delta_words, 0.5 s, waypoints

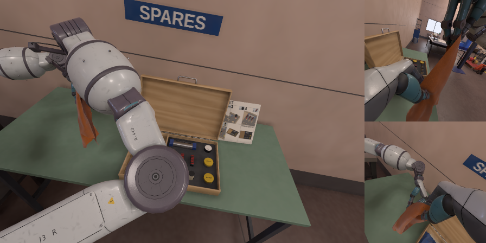R -345 406 601, -8 100 -3, -29 0 96, 0, tips 20 51 154, 30 63 155, 8 61 154. L -411 567 665, 7 68 -73, -100 0 -10, 0, tips 20 -50 154, 31 -64 155, 8 -60 154. Base. Camera 928, 9 67 74, 99 -13 0

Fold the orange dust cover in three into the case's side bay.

R left 8 down 4 away 7 ccw 16 open 1t506541480i498473487m499487493 L left 10 down 11 near 19 tipnear 7t507460480i497529486m498512493 B500500500
